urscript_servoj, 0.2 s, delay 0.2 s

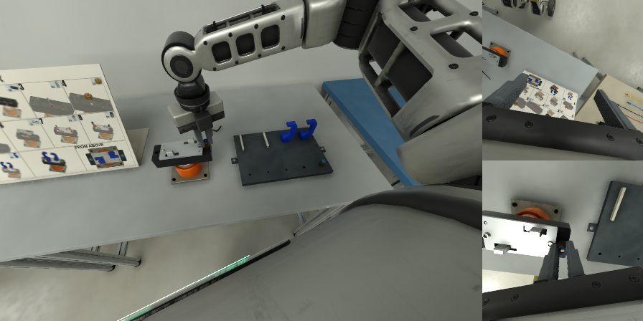R joints 101 23 -106 100 98 -77 -114, 423 -55 128, 0 0 -100, 14 -99 0, 13. L joints 2 142 16 78 141 -111 5, 325 393 495, 0 0 -100, 0 100 0, 110. Torso joints 455. Base. Head -23 54. Camera 107 -28 458, 54 -23 -81, -39 -92 0
servoj([1.7677, 0.4017, -1.8483, 1.7382, 1.7178, -1.3455, -1.9877]) # right
rq_move(224) # right
servoj([0.0346, 2.4723, 0.2741, 1.3638, 2.4614, -1.9363, 0.0849]) # left
rq_move(0) # left
set_torso([0.455])
set_base([0.000, 0.000, 0.0000])
set_head([-0.4008, 0.9499])

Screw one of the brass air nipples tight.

servoj([1.7911, 0.3934, -1.8777, 1.7368, 1.7382, -1.3237, -1.0359]) # right
rq_move(254) # right
servoj([0.0352, 2.4722, 0.2739, 1.3651, 2.4615, -1.9357, 0.0858]) # left
set_head([-0.3981, 0.9476])
